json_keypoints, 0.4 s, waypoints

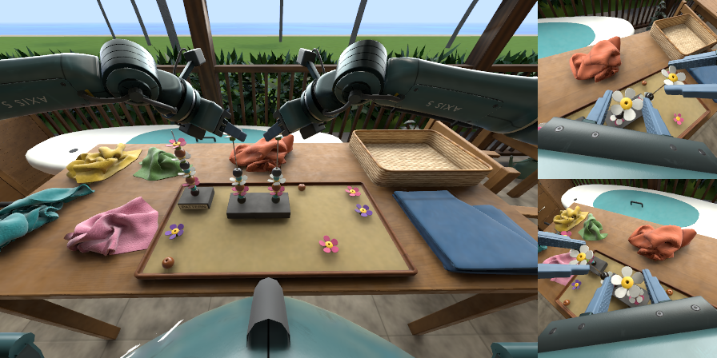R 507 -24 287, 55 48 -68, 65 -76 0, 52. L 505 86 287, 56 -47 -68, -64 -77 0, 51. Base. Head 0 41. Camera 114 0 483, 75 0 -66, 0 -100 0
{"right": {"points": [440.6, -81.4, 368.3, 483.6, 3.6, 286.9, 530.4, -50.8, 286.6]}, "left": {"points": [437.4, 142.2, 369.1, 482.0, 58.7, 287.2, 527.4, 113.8, 286.9]}, "base": [0.0, 0.0, 0.000], "head": [-0.002, 0.721]}

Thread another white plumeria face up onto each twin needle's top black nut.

{"right": {"points": [440.3, -81.4, 334.1, 484.1, 2.6, 252.6, 529.4, -50.1, 252.3]}, "left": {"points": [436.8, 142.5, 335.4, 482.1, 59.7, 253.5, 526.2, 113.3, 253.2]}}
